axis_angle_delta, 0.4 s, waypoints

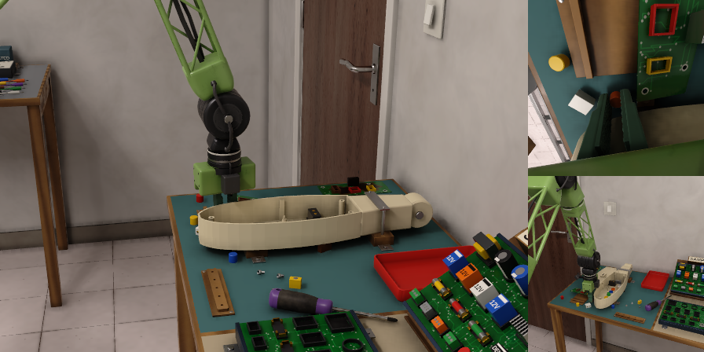R 756 31 806, 0 0 -100, 98 18 0, 14. Base. Camera 583 -1248 1414, 18 92 -36, 98 -19 0

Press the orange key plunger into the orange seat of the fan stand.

position: 0.8 -0.5 7.7; rotation: 0.00 -0.06 1.00 2.5; gripper: 0.0
